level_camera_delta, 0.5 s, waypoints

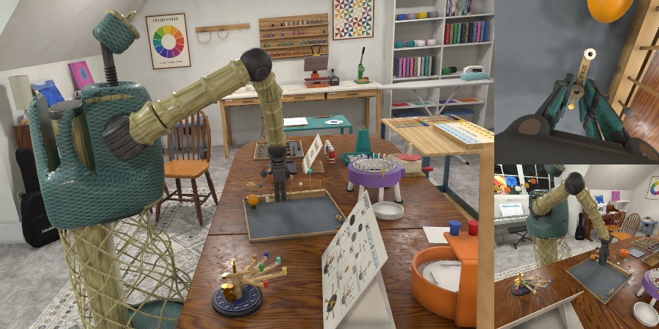R 98 740 1700, 1 100 0, 6 0 100, 21. Base. Camera 1560, -2 32 95, 100 8 0

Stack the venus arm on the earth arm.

R455460319501567501479 B500500500
